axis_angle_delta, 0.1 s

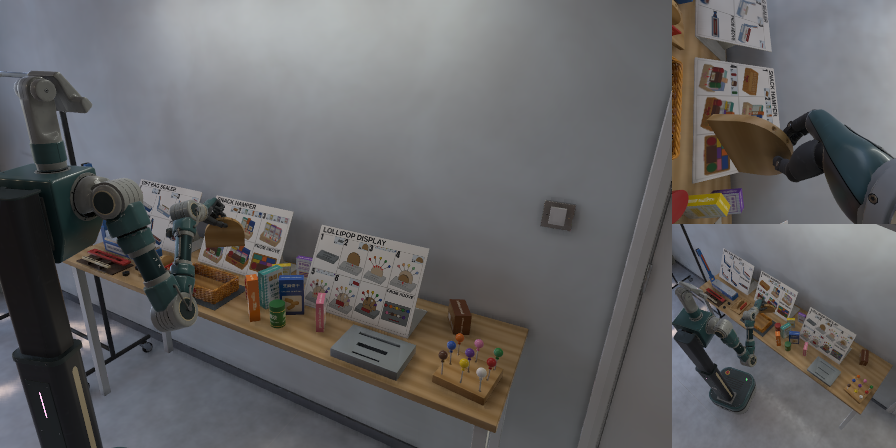R 473 -260 301, 58 -48 -65, 80 50 33, 12, tips 15 33 124, 24 60 125, 6 60 125, -10 42 56, -22 42 51. Base. Camera -931 -939 884, 91 18 -36, 19 -98 1

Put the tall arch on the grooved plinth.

position: 0.0 0.0 0.0; rotation: 0.61 -0.70 0.38 0.1; gripper: 0.0; thumb: 0.1 1.3 -0.4; index: -0.1 -0.7 -0.2; middle: 0.0 -0.5 -0.2; ring: 0.0 0.0 0.1; little: 0.0 0.0 0.0
base: -1.8 -4.4 0.2
